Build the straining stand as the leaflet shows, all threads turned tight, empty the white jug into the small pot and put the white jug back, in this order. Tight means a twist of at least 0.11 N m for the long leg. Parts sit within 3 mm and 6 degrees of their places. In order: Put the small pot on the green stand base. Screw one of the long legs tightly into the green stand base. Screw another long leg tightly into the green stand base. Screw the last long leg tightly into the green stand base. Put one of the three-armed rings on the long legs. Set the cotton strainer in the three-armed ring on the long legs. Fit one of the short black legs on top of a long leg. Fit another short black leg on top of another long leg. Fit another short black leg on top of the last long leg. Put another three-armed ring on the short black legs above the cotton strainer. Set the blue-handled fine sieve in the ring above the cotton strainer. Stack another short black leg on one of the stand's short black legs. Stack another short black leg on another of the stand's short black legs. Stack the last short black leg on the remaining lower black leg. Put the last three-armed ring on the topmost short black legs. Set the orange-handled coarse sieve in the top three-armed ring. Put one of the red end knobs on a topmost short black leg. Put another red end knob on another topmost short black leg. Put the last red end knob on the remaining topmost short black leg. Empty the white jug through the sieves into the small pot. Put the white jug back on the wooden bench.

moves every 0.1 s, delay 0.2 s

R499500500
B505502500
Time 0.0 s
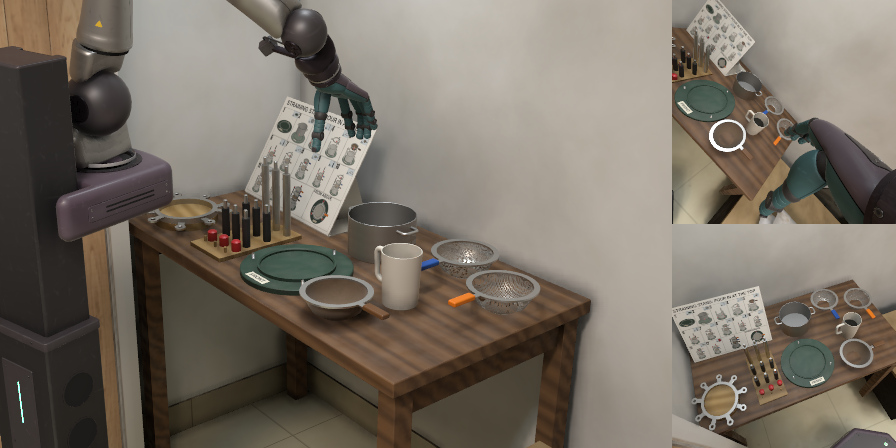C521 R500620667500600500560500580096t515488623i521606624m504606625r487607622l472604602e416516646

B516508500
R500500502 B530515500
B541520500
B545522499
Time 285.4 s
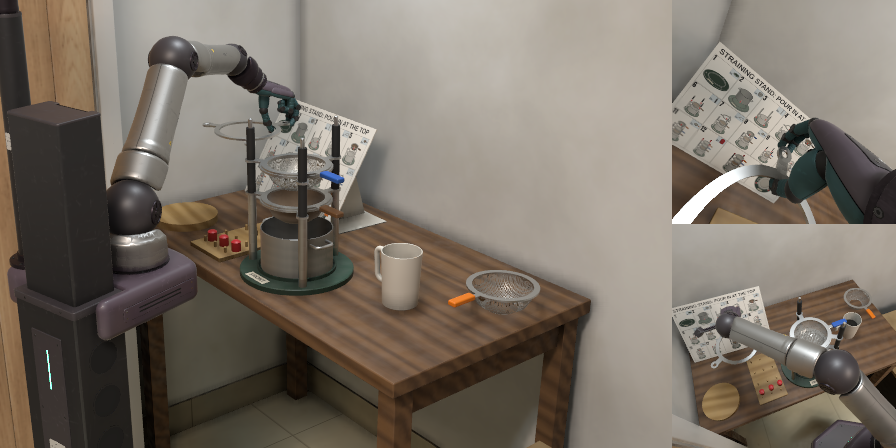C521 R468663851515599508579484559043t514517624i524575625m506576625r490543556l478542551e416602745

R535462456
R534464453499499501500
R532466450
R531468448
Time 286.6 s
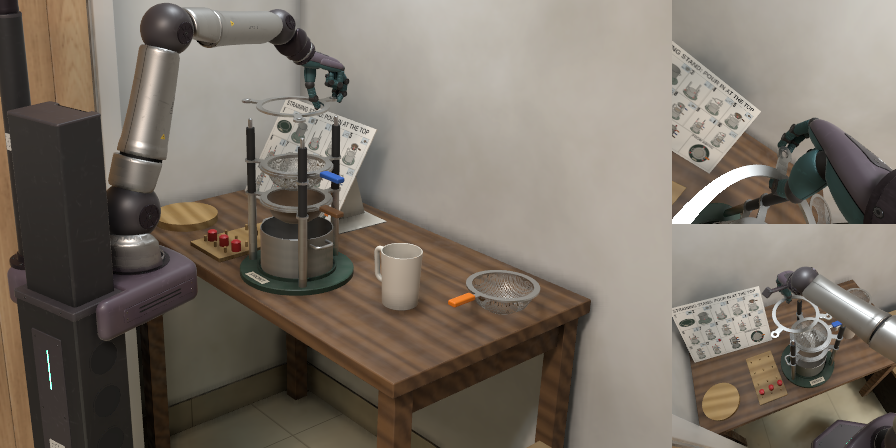C521 R497636800514599508578484560043t514517624i524575625m506576625r490543556l478542551e420579706

R504505474
R502505483
R501503490
hold
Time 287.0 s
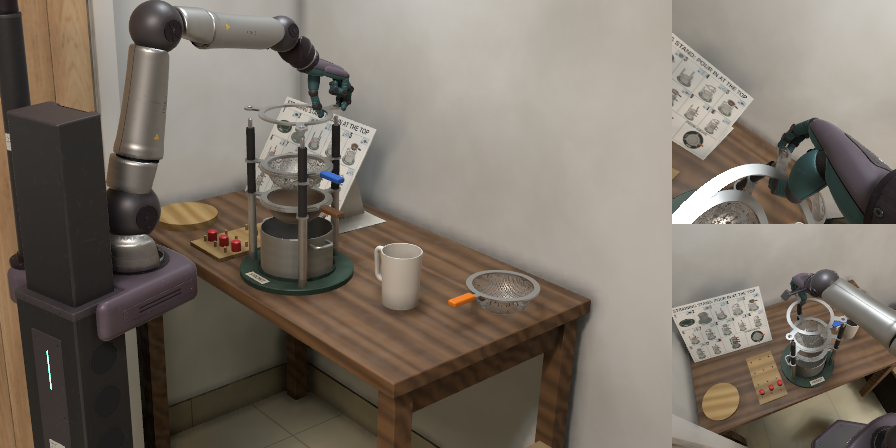C521 R499638789514599508578484560043t515517624i524575625m506575625r490543556l478542551e417576698

hold
hold
hold
hold
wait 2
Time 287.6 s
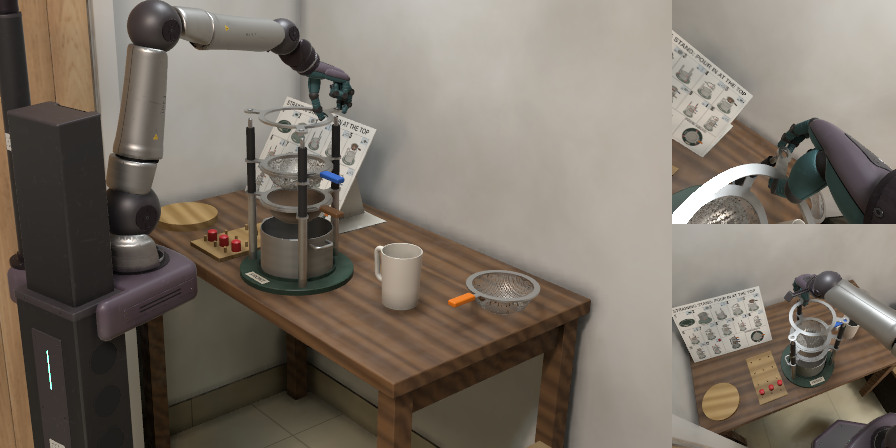C521 R499639787514599508578484560043t515517624i524575625m506575625r490543556l478542551e416576697

R499499499
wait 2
R499500499
R498502499499499500500
R498503500499499499500
R499503500499498499500
R499503499
R499504498
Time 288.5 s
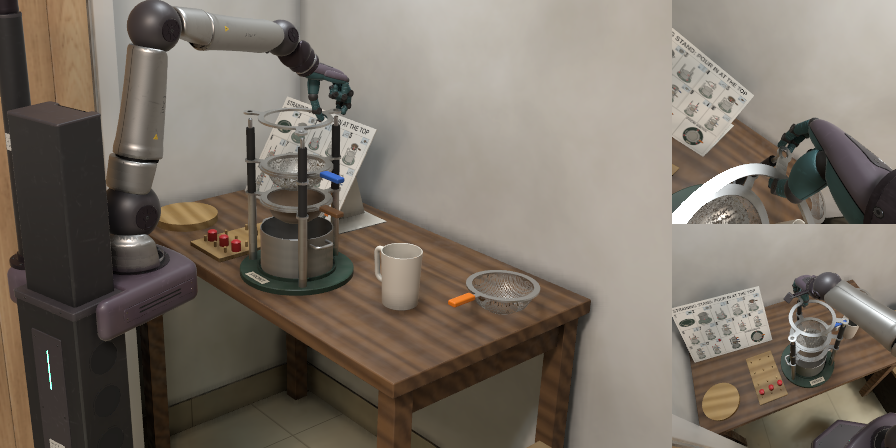C521 R498640787515599508578484561043t515517624i524575625m506575625r490543556l478542551e416576697

R499504498500498500500t500525494
R500503499
R500503499500501500500
R500502499499504501500
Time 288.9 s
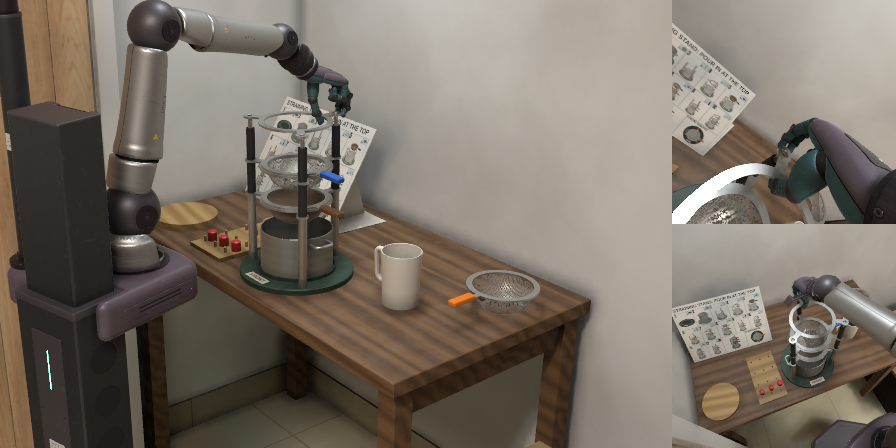C521 R498641787516598508576483562043t515517624i524575625m506575625r490543556l478542551e416576697

R499502499499503501500
R499501499500500501500
R500501498
hold
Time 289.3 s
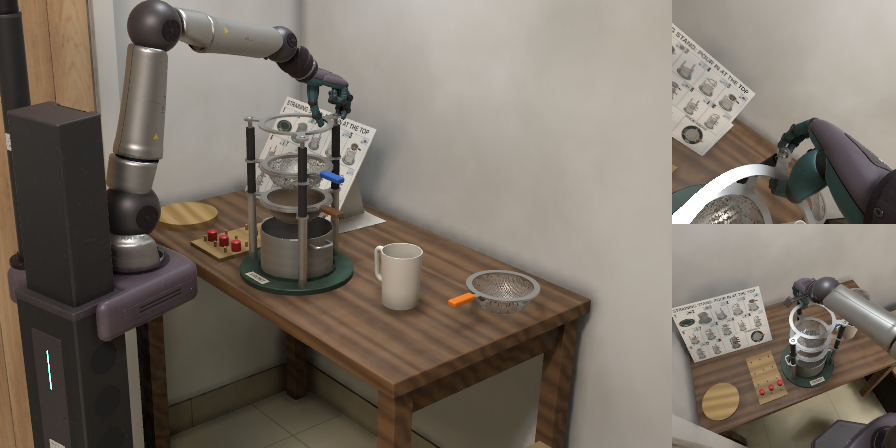C521 R498642788516598507578483561043t514517624i524575625m506576625r490543556l478542551e416576697

hold
hold
R500501499499498500500
R500503499
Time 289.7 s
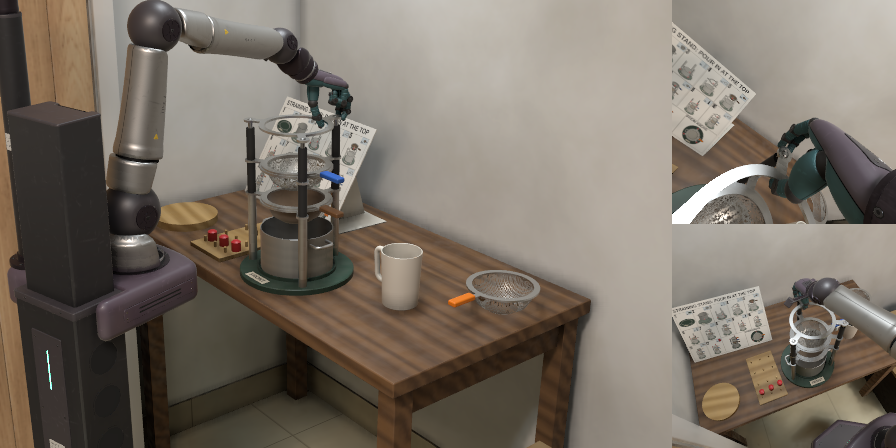C521 R498643787516598508577483561043t514517624i524575625m506576625r490543556l478542551e416576697

R500505499499500501500
R499505499500502501500
R499505499
R499505498500499501500
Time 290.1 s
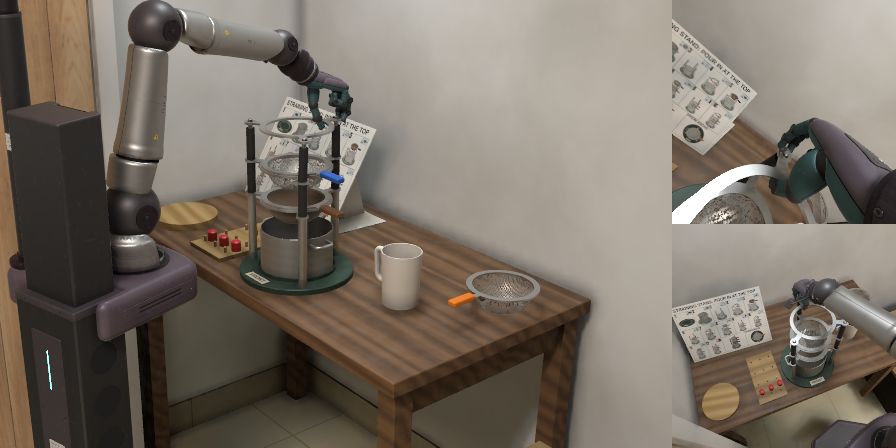C521 R498644787516598508576483562043t514517624i524575625m506576625r490543556l478542551e416576697

R500504498499499501500
R500503498t502525494
R500502499
hold
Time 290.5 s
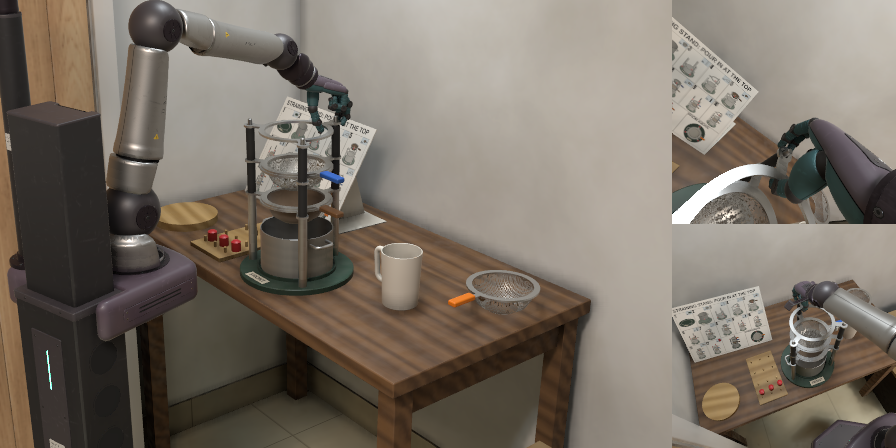C521 R498646787516598508577483562043t514517624i524575625m506576625r490543556l478542551e417576698

hold
hold
R499499499500500500500t501513498i499493499m500493498
Rt500499500i500499500m500499500
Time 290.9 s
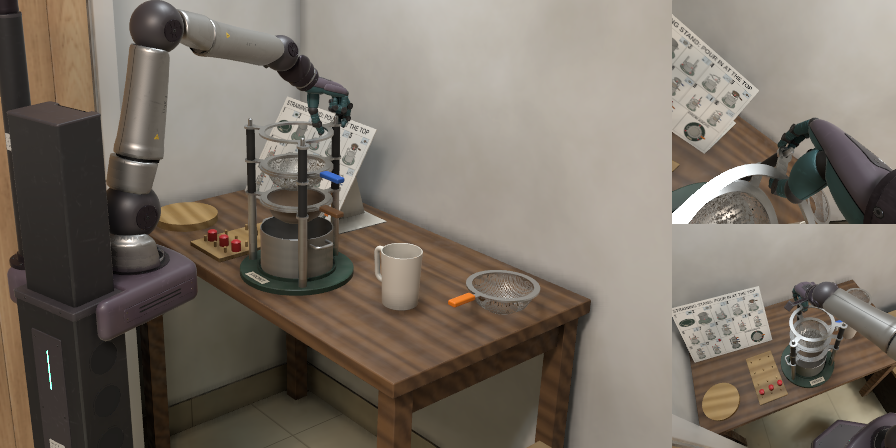C521 R498647787516598508577483562043t514518624i524575625m506576625r490543556l478542551e417576698

R499499498t500498500i500502500m500502500
Rt500497500i500504500m500504500
Rt500496500i500506500m500506500r500499502l500499501
Ri500506500m500505500r500500504l501497503
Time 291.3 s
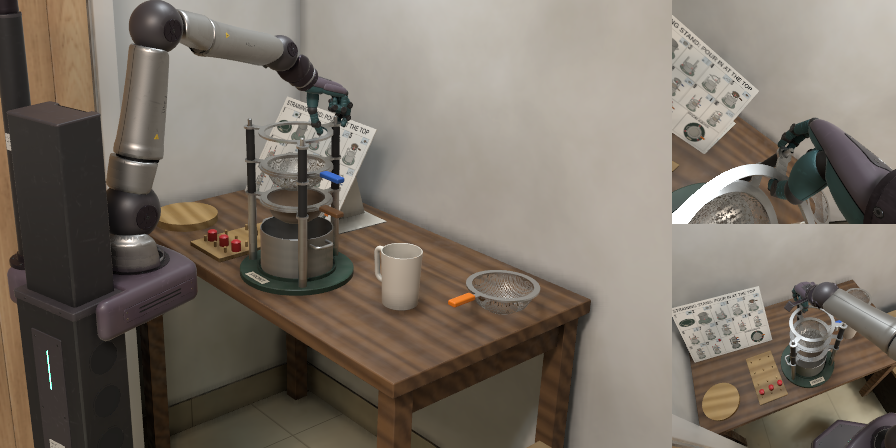C521 R498647787516598508576483562048t515515624i524577625m506578625r490543556l478542551e417576698

Ri500503500m500503500r500499504l501497504
Rm501500500r500497504l501499505
R499500498r500498504l500500504
R498500498r500498503l501499503
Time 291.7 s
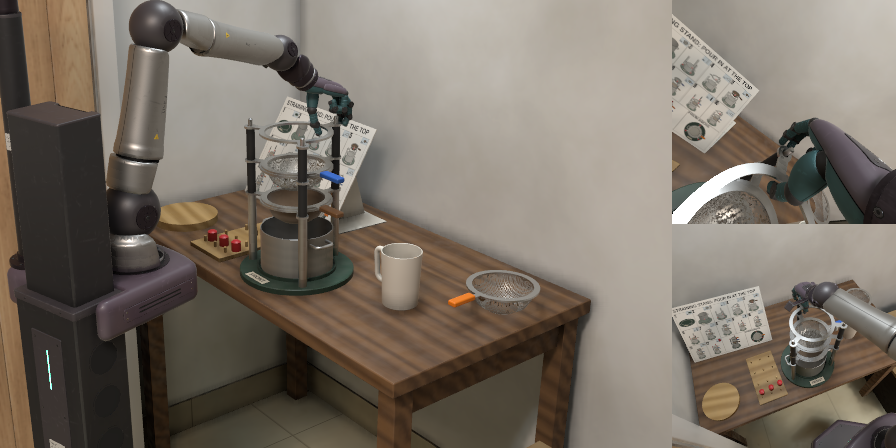C521 R498647787516598508577483562057t514511624i524583625m506583625r490542560l479539554e417576698

R497500497r500500502l500500502
Rr500500502l500500502
hold
Rr500500502
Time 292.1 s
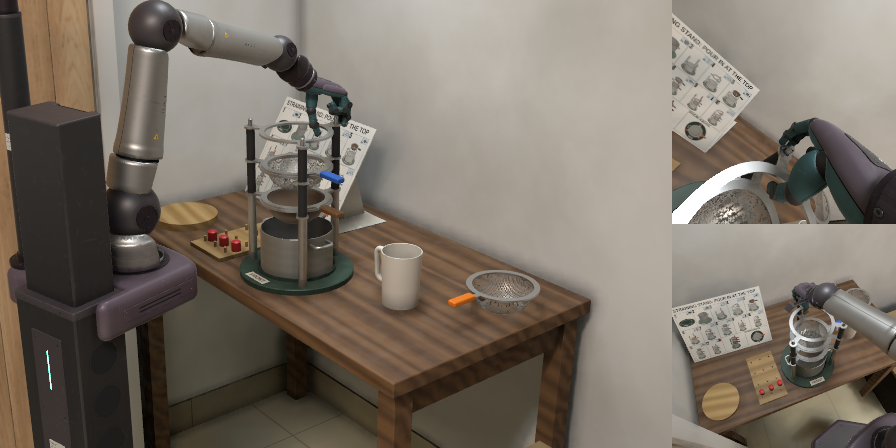C521 R498647787516598508576483562057t514511624i524583625m507582625r490540564l479539558e416576698

hold
Rm499500500
R500499499
R500497499
R500493499
R501483498500501500500
R505475495500503501500
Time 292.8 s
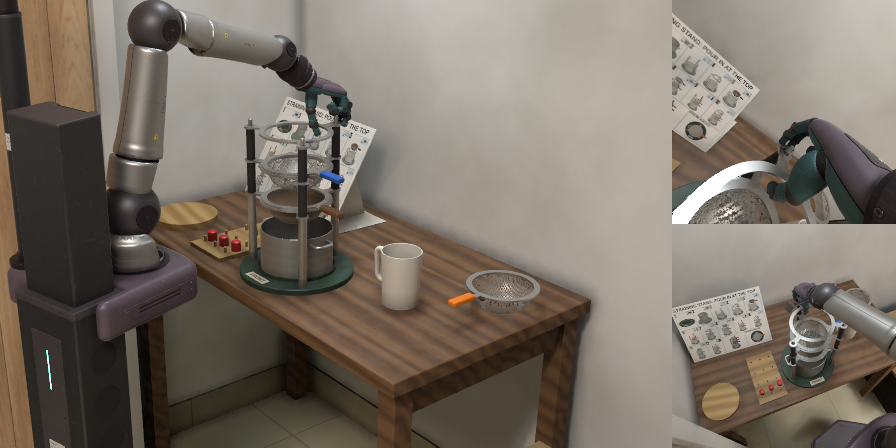C521 R497647787515599508577483562057t514511624i524583625m506583625r490540566l478539559e416576697

R515472488500508502500m501500500
R528476480500514504500
R542489470500521507500
R552505462500526509500
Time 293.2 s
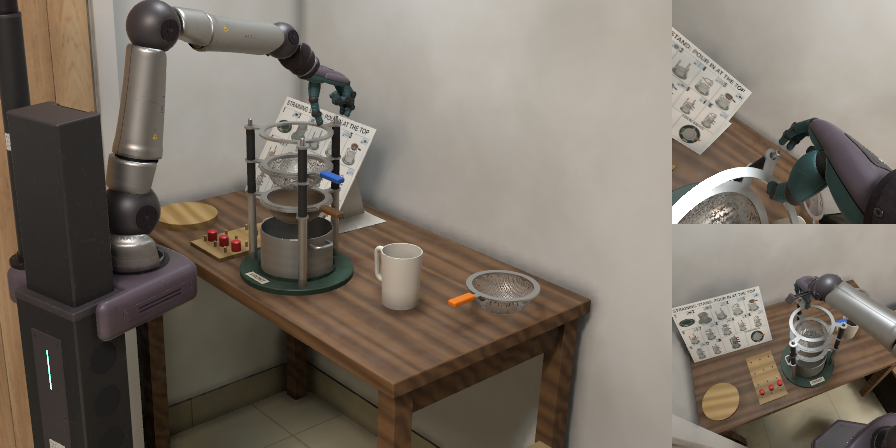C521 R500639785515599507580484558057t514511624i524583625m506583625r490540566l478539559e416576697

R558519455500528509500
R558528452501529509500
R556534450502530508500
R554537449503530508500e533514514
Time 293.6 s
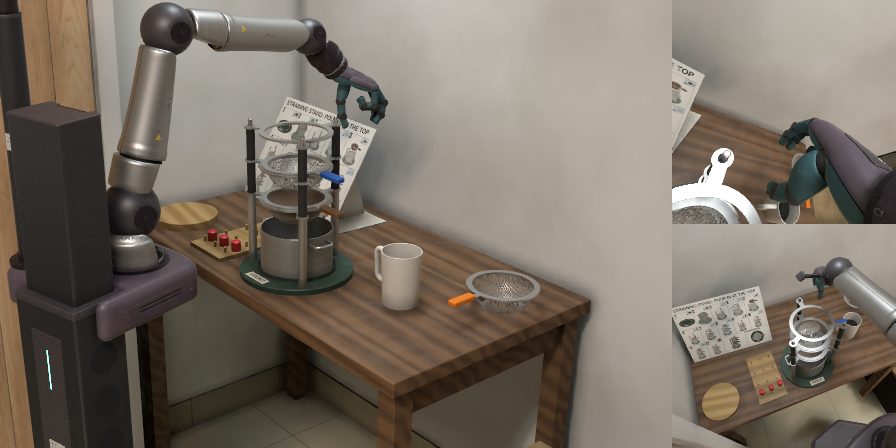C521 R517641772506600504594493532057t514511624i524583625m507583625r490540566l478539559e421578701

R551540449504530507500
R550542448504530506500
R547543448505530505500
R545545447505530504500
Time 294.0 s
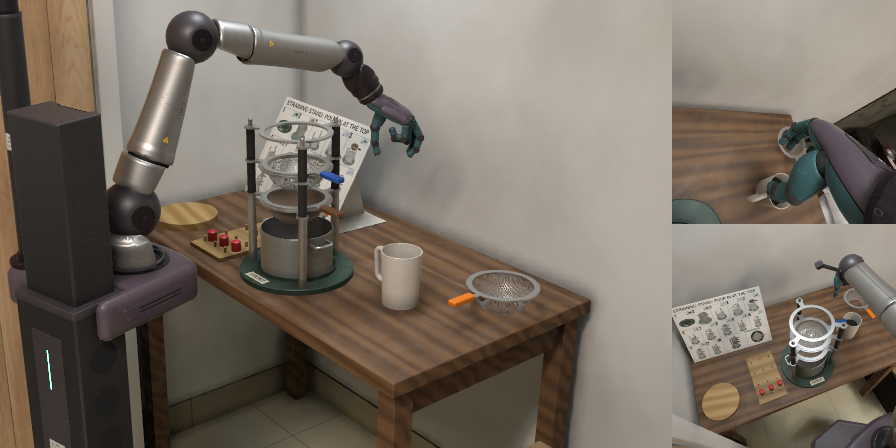C521 R535654755498600507600502497057t514511624i524583625m507583625r490540566l478539559e432582706

R543546447505530502500
R541548448505530501500
R539550448505530500500
R537552448505530500500
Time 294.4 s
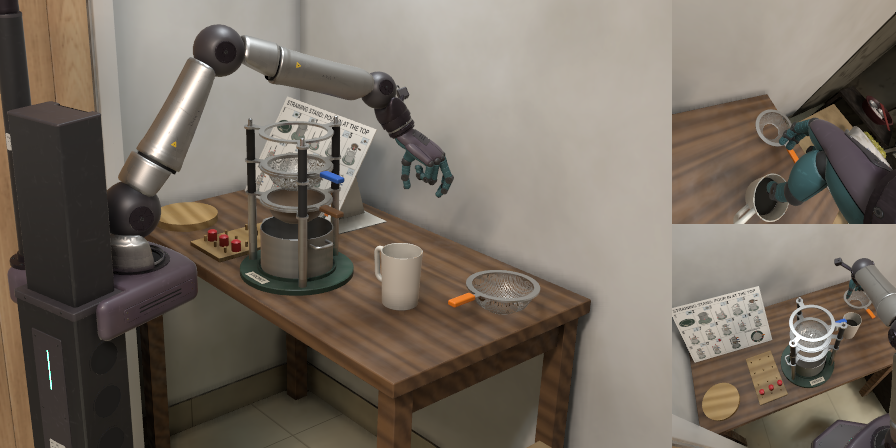C521 R551670738497599514593508463057t514511624i524583625m507583625r490540566l478539559e444589710

R534554449504529499500
R531556451503527498500
R525557456502521497500
R520554463500515497500
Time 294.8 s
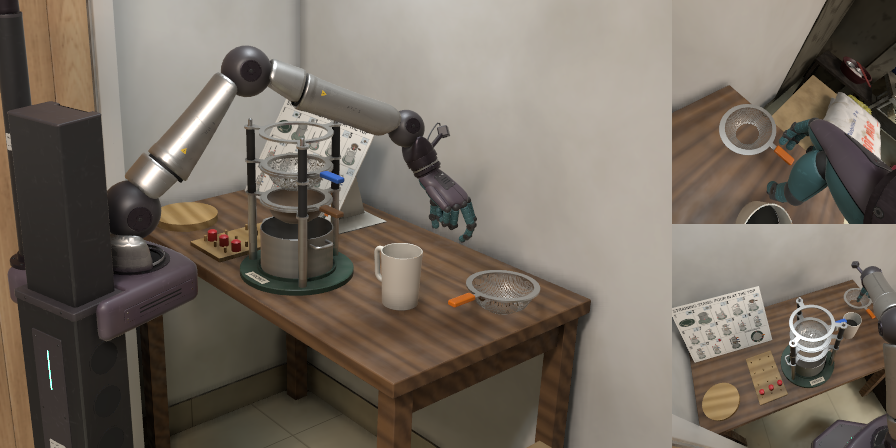C521 R563688721503598519574511434057t514511624i524583625m507583625r490540566l478539559e456600713

R514544474500509497500
R508532483499504498500
R503518491
hold
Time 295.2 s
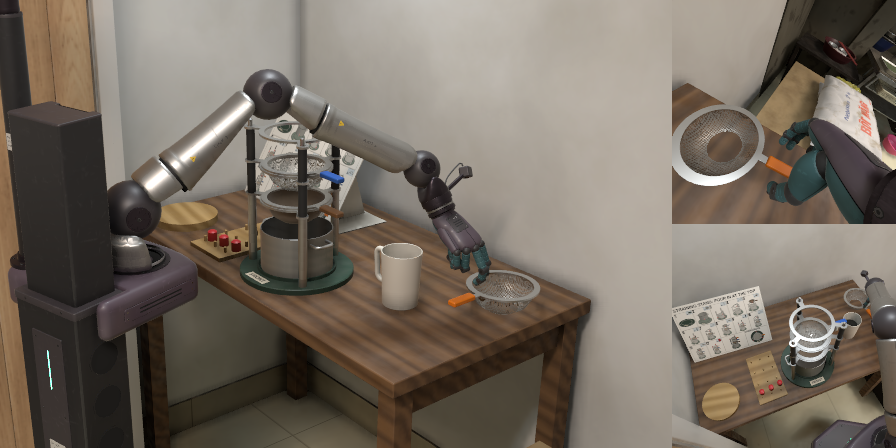C521 R571705709509598519562510422057t514511624i524583625m507583625r490540566l478539559e466612715

hold
hold
hold
hold
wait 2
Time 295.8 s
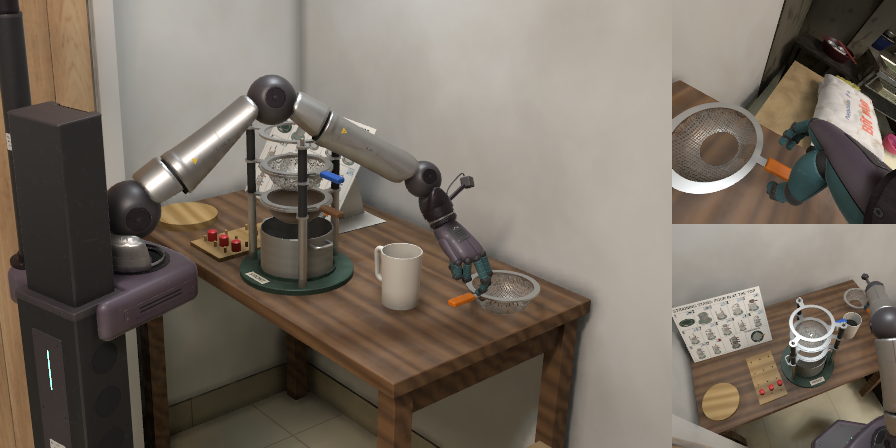C521 R571708708509598519562509422057t514511624i524583625m507583625r490540566l478539559e468614715

R499499501
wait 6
R499502499t501505500i500495500m500495500
R499507499500501500500
R498515499t500505500i500495500m500495500e505508500
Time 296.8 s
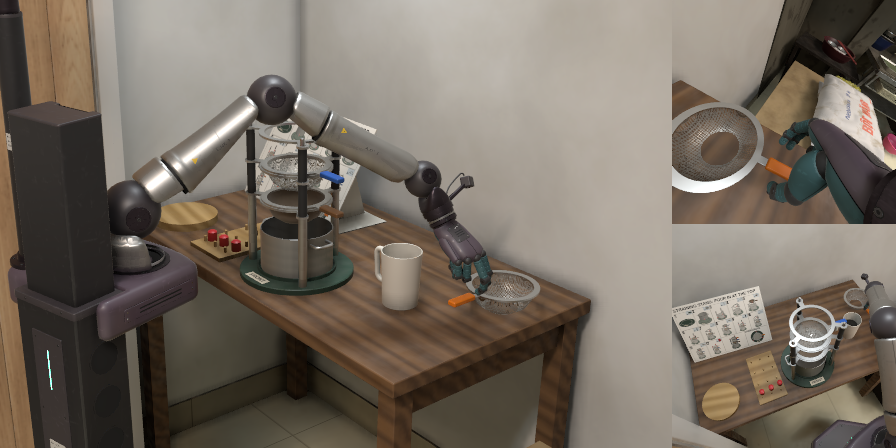C521 R571708708509598519562509422057t515511624i524582625m507583625r490540566l478539559e468615716

R499521500t500504500i500495500m500495500
R499521499t500504500i500495500m500495500
R499515500t500504500
R499508500t500506499i499497499m500497499r500501499
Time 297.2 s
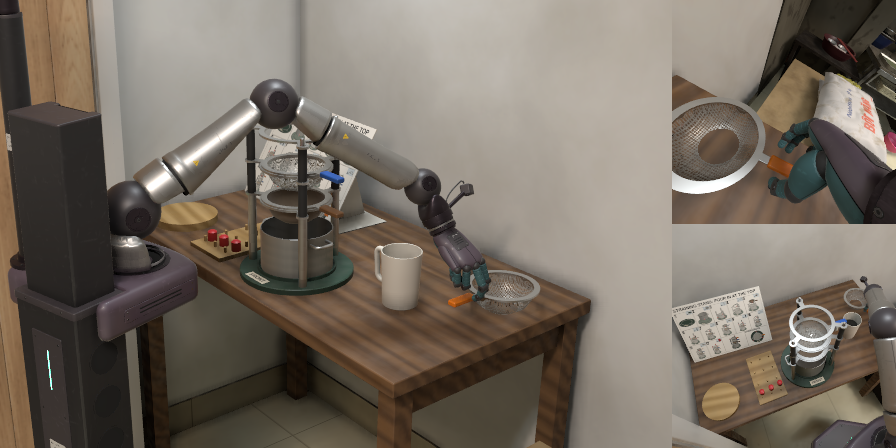C521 R571714708509598518561509422043t515517624i524575625m507575625r490540566l478539559e469617716

Rt500501500i499500500m499500500r500501500
Ri500501500m500501500
hold
hold
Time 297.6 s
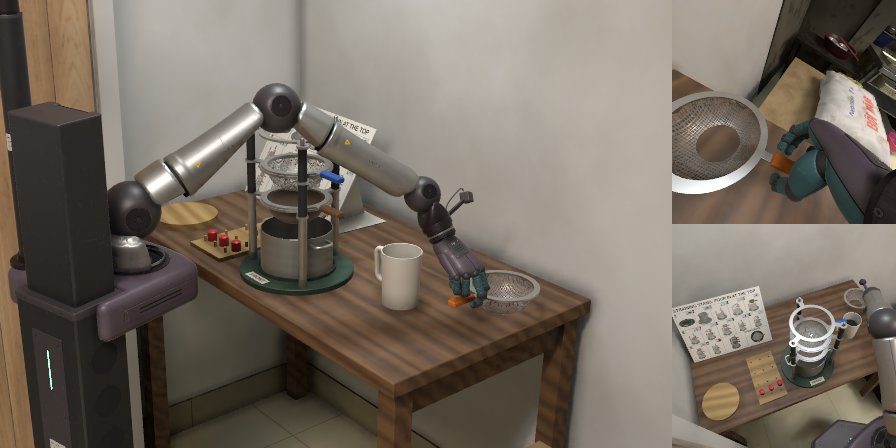C521 R571717708509598519561509422038t515521624i523573625m506573625r490541566l478539559e471619716

Rt500511500i500489500m500488500
hold
Rt500511500i500488500m500488500
Rt500501500i500495500
Rt500504499i500499500m500497499
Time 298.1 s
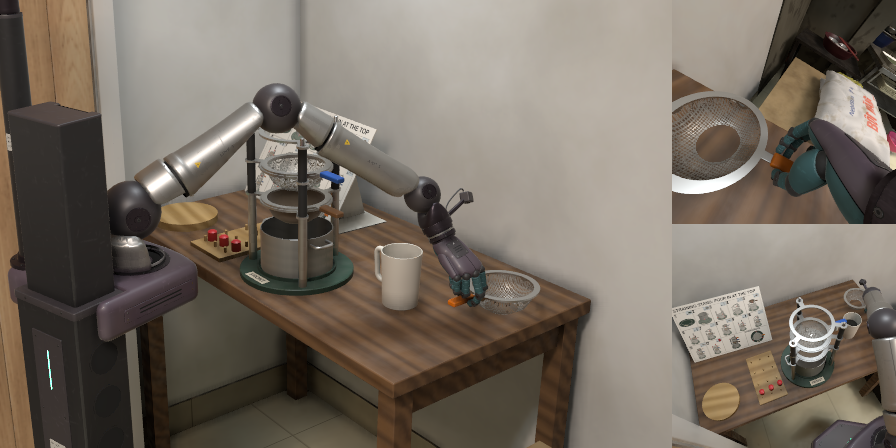C521 R571717708509598519561509422020t515529624i524564625m507564626r490541566l478539559e471619716

Rt501515495i499495498m499494496r500500498l501500498
Rt502526490i498491496m499490494r500500497
Rt503527490i498489496m499488494r500500497l501500497
R499498499501500499500i498487495m499486494r500500497
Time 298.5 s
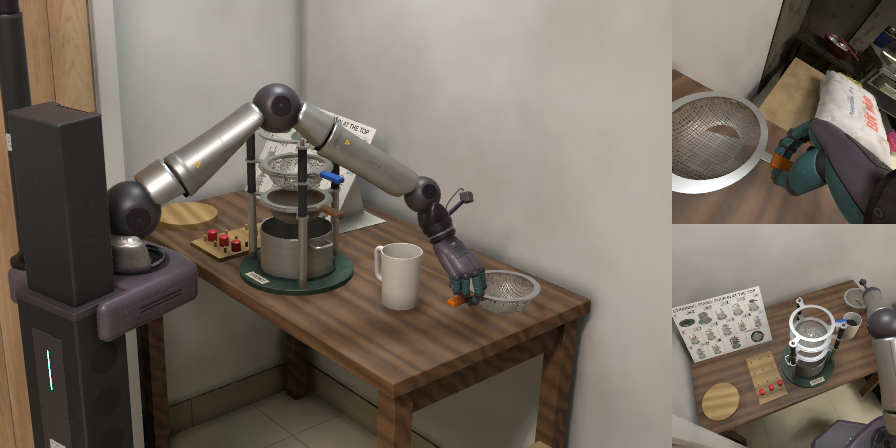C521 R571717708509598519561509422018t515530624i524562625m506562625r490541565l479539558e471619716

R498496499501500498500r500500497l501500497
R498490499502497497500r500500497
R498482499503494497500r500500497l500500498
R498470499504488496500r500501497l500500498
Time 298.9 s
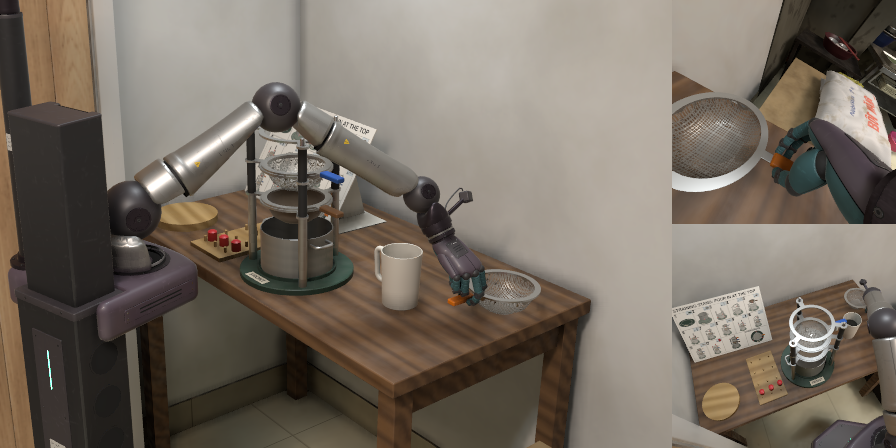C521 R571717708511598519562509422016t515531624i524562625m506562625r490540561l479539555e470618716

R498458499504482496500
R496446499504475497500i498487496r500501498l500501498
R495435500503469498500
R492427501503463498500
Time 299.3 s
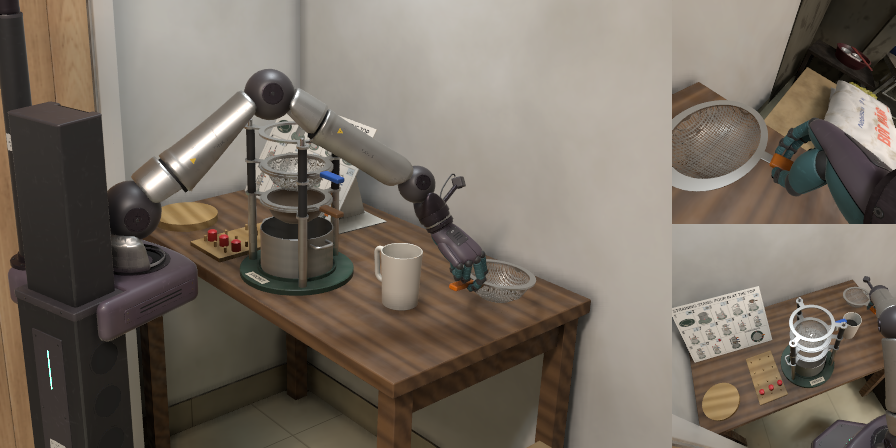C521 R571706708511596525573509432016t516530624i524562625m506561625r490541558l479539553e467611711

R490422502502460498500t501526490r499501499l500501499
R486420503501457499500
R482420506501457499500
R477423508501456500500
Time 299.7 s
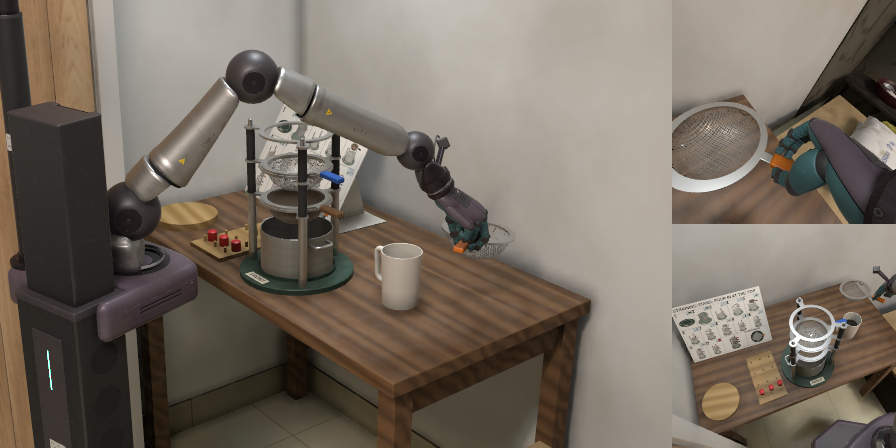C521 R568683709501595530594509468016t515530624i524562625m506561625r490542557l478541551e461597690

R472425510501456500500
R466429513501458500500e490497469
R460433515501460500500
R453438518501465500500
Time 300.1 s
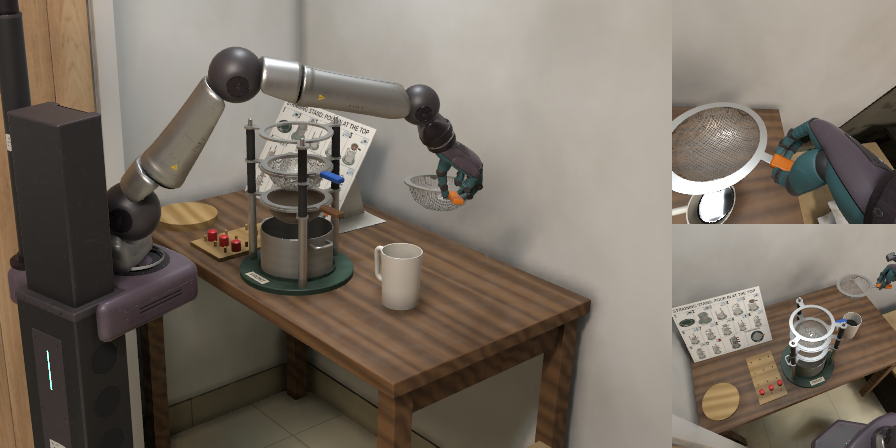C521 R560658712487596526598509518016t515530624i524562625m506562625r490542556l478541551e455593673

R448443521501471501500
R443450526501478501500
R440457530501485501500
R437466533500491501500
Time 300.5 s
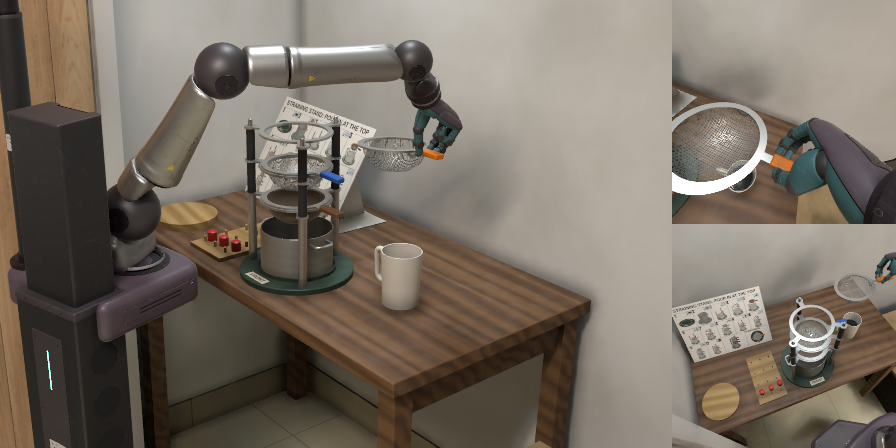C521 R545638718478596519584508554016t515530624i524562625m506562625r490542556l478541551e450590667

R435474536
R434484538
R436493540
R441504539501500501500
